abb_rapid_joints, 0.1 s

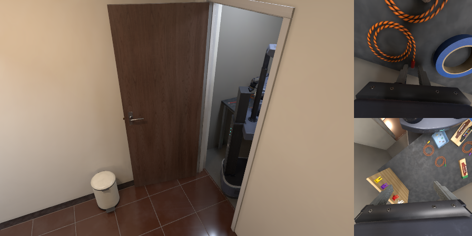R joints -58 17 -46 72 -8 101 12, 412 -170 1312, 0 0 -100, 0 100 0, 110. L joints 67 62 -44 49 30 49 46, 81 820 828, -19 16 -97, -65 -76 0, 26. Torso joints 592. Base. Camera -590 -1883 2210, -8 83 -56, 99 10 1
T_ROB_R: MoveAbsJ [-58.4,16.6,-46.1,71.7,-7.7,101.2,11.9], vmax, fine, tool0;
T_ROB_R: g_MoveTo 110.0;
T_ROB_L: MoveAbsJ [67.4,61.7,-43.8,49.1,29.9,49.4,46.0], vmax, fine, tool0;
T_ROB_L: g_MoveTo 26.1;
Set_torso [591.8];
Set_base [0.0,0.0,0.0];

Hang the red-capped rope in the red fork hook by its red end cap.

T_ROB_L: MoveAbsJ [67.8,63.0,-43.6,48.2,30.1,48.8,46.6], vmax, fine, tool0;
Set_base [0.2,0.0,0.0];
